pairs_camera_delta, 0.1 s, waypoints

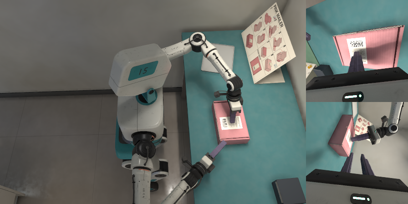R 347 216 1328, 70 -55 45, 11 -54 -83, 30. L 437 102 1458, 15 74 66, -1 -67 75, 0. Base. Camera 2329, -5 -47 -88

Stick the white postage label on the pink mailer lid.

R: position x=+1 y=+8 z=-11 rotation rx=+0.2 ry=-0.1 rz=+0.0 | L: position x=-2 y=+3 z=+6 rotation rx=+0.0 ry=+0.2 rz=+0.3 | base forward=+0 left=+0 turn_left=+0.0
